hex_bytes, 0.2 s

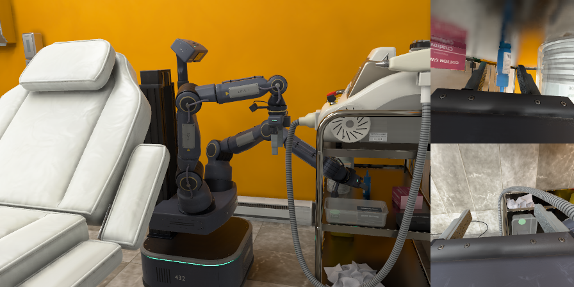R 210 307 1300, 0 100 0, 31 0 95, 110. L 594 546 1521, 71 53 46, -54 0 84, 52. Camera 1050, -1 21 98, 100 5 0

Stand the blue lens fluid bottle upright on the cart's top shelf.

8008008008008008000007AE8029326F080C761876
